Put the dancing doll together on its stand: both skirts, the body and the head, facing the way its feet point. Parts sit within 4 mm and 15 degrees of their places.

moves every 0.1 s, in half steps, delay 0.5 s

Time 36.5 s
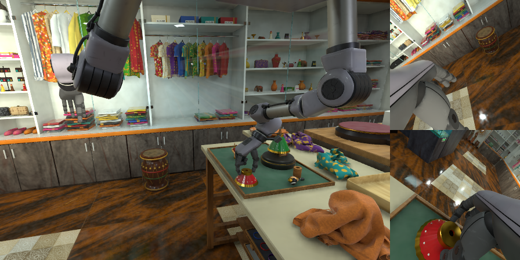C515 R550597442500600500402500480032t515513624i523576626m505543574r489540566l473538560e595511383 L383538454500600500544500410096t515512623i526395624m505394625r484394622l460398603e445499371

Rt501510499i499490498m500500497r500500497l500500497
R500498500t501514498i499487497
R500486500m500500497r500500497l500500498
R502470502t502515497i499486496m500500497r500500497l500500498
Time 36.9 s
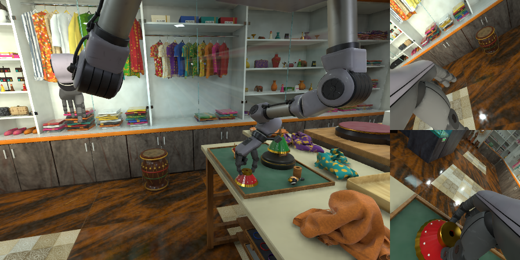C515 R550597442500600500402500480027t515515625i523571626m505543574r489540566l473538560e595511383 L383538454500600500544500410096t515512623i526395624m505394625r484394622l460398603e445499371

R510448508m500500497l500500498
R518432516t503514498i499485496m500500497r500500497l500500498
R529420526
R541414534m500500497r500501497l500501498
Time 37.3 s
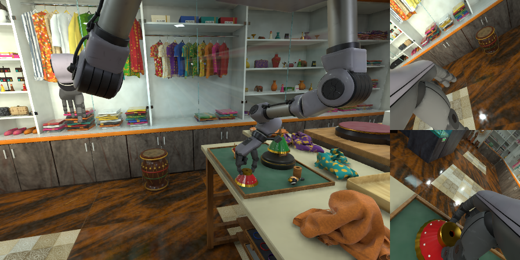C515 R550596442500600500402500480025t514517624i523570626m505543571r489540563l473538557e595511383 L383538454500600500544500410096t515512623i526395624m505394625r484394622l460398603e445499371

R549414542
R553416545m500500497r500501498l500501498
R556420549
R561422552
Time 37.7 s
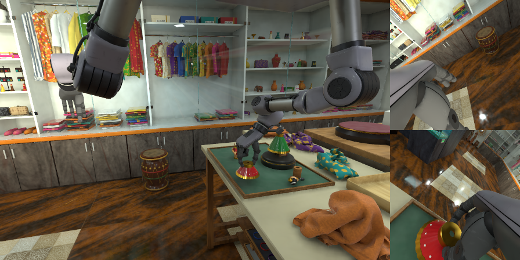C515 R553585444500600500402500480024t514517624i522569626m505543567r489540560l473538555e601510381 L383538454500600500544500410096t515512623i526395624m505394625r484394622l460398603e445499371

R563430553500500500500m500501499r500501499l500501499
R567432559
R567440559
R571446562
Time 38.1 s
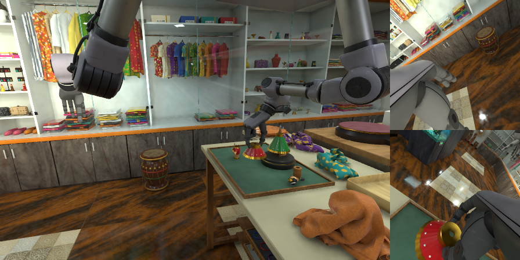C515 R563567453500600500402500480025t514517624i522569626m505543564r488541557l473539552e620507390 L383538454500600500544500410096t515512623i526395624m505394625r484394622l460398603e445499371

R576458565
R576472565
R569488560
R559504550
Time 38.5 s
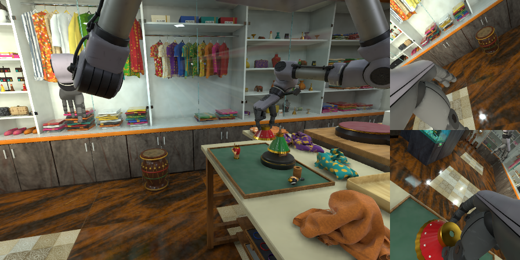C515 R576552465501600501402501480025t514517624i522569626m505544563r488542556l472540551e646491408 L383538454500600500544500410096t515512623i526395624m505394625r484394622l460398603e445499371

R541514536
R528516522
R512510509
hold
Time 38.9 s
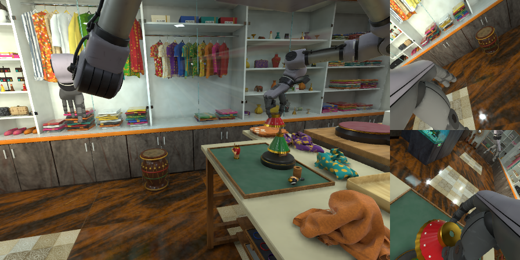C515 R592544478501600500402501480025t514517624i522569626m505544563r488542556l472540551e661469425 L383538454500600500544500410096t515512623i526395624m505394625r484394622l460398603e445499371

hold
R500500500
R500502500
R500512500
